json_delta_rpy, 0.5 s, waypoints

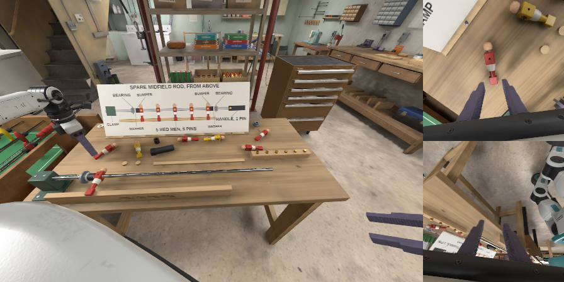R 424 -285 958, 10 70 -71, -99 14 0, 46. L 320 720 893, 0 0 -100, -22 -97 0, 42. Base. Head 25 42. Camera 146 35 1352, 67 32 -67, 42 -91 0

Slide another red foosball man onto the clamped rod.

{"left": {"position": {"x": -0.1, "y": -0.9, "z": -37.1}, "rotation": {"roll": 0.0, "pitch": 0.1, "yaw": 0.4}}, "base": {"forward": 0.1, "left": 0.0, "turn_left": 0.0}, "head": {"pan": -0.1, "tilt": 0.0}}
